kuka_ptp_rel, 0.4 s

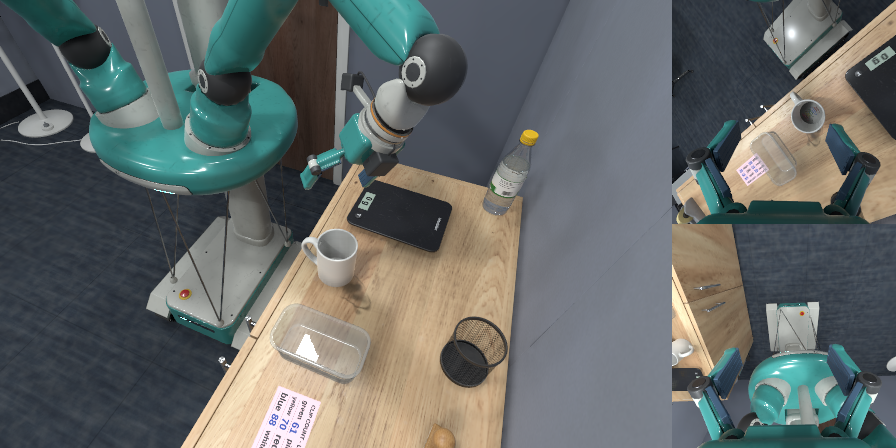R joints -43 44 52 -15 98 42, 461 71 366, 0 0 -100, 0 -100 0, 96. L joints 60 16 76 3 96 -14, 263 536 252, -2 -48 -88, -71 62 -32, 96. Torso joints 542. Camera 670 692 635, -63 -24 -74, -38 92 3

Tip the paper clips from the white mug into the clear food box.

R: PTP_REL {A1 0.00, A2 0.04, A3 -0.06, A4 0.00, A5 0.02, A6 -0.01}
L: PTP_REL {A1 6.25, A2 7.45, A3 -2.88, A4 5.77, A5 1.55, A6 7.99}
